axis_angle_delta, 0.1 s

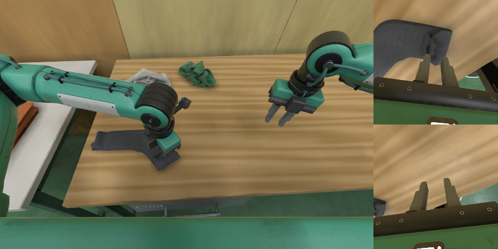R 446 -270 951, 0 8 -100, -32 -94 -8, 30. L 382 71 887, 7 6 -100, -78 -62 -10, 21. Base. Head 0 52. Camera 130 -2 1335, 61 0 -79, 0 -100 0

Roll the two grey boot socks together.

right position: 0.0 0.0 0.0
left position: -0.9 -0.7 0.0; rotation: 0.62 -0.78 -0.01 5.2
base: 0.0 0.0 0.0
head: -0.1 0.0
